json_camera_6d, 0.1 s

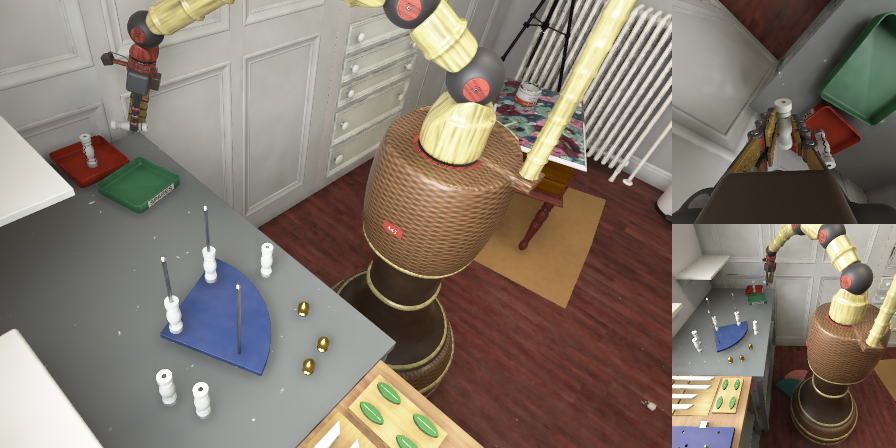R -552 -284 1275, -38 63 68, 6 75 -66, 23. Base. Camera 1628, 14 -70 -70
{"arm": {"position": [-0.552, -0.284, 1.275], "rotation": [0.922, 0.212, 0.324, 0.060, 0.749, -0.660], "gripper": 0.023}, "base": [0.000, 0.000, 0.000]}

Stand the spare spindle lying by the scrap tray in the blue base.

{"arm": {"position": [-0.550, -0.284, 1.273], "rotation": [0.921, 0.205, 0.331, 0.068, 0.752, -0.656], "gripper": 0.001}, "base": [0.000, 0.000, -0.001]}
